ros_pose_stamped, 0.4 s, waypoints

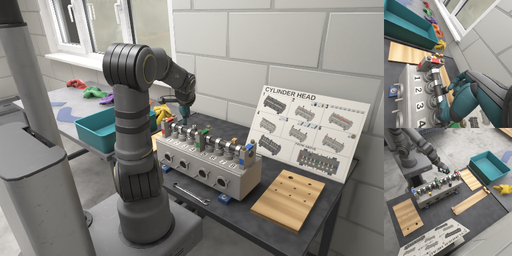R 416 179 1003, 0 -1 -100, 79 62 -1, 16, tips 14 19 91, 14 59 91, 5 36 62. Base. Camera -247 -466 1433, 66 61 -44, 66 -75 -5
pose: {position: {x: 0.4163, y: 0.1791, z: 1.0029}, orientation: {x: 0.438, y: 0.899, z: -0.003, w: 0.001}}
gripper: {position: 0.0159}
thumb: {thumb_x: 0.0140, thumb_y: 0.0194, thumb_z: 0.0905}
index: {index_x: 0.0144, index_y: 0.0594, index_z: 0.0913}
middle: {middle_x: 0.0050, middle_y: 0.0364, middle_z: 0.0619}
base: {forward: 0.0000, left: 0.0000, turn_left: 0.000}

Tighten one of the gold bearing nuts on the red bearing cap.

pose: {position: {x: 0.4168, y: 0.2675, z: 1.0059}, orientation: {x: 0.200, y: 0.980, z: -0.001, w: 0.001}}
gripper: {position: 0.0160}
thumb: {thumb_x: 0.0140, thumb_y: 0.0193, thumb_z: 0.0905}
index: {index_x: 0.0144, index_y: 0.0593, index_z: 0.0912}
middle: {middle_x: 0.0047, middle_y: 0.0364, middle_z: 0.0621}
base: {forward: 0.0000, left: -0.0001, turn_left: 0.000}
